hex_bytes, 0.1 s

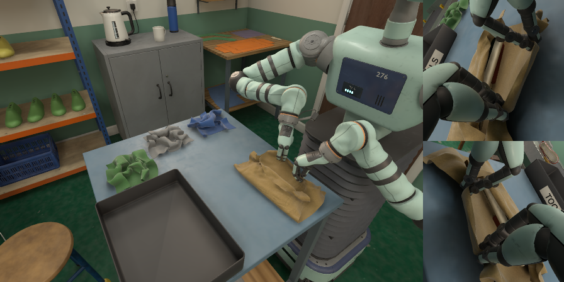R 240 535 612, 3 100 2, -44 3 -90, 0, tips 13 34 106, 19 43 106, 3 42 107. L 276 539 522, 2 100 2, 99 -2 -11, 0, tips 13 -37 105, 19 -44 106, 3 -41 105. Base. Camera 576, -1 60 80, 100 1 0

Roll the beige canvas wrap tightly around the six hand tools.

7D184B7A383381E7FEFFF8008008008008008008008008007DB7CB7A97C682D804FFF800800800800800800800800800800800800
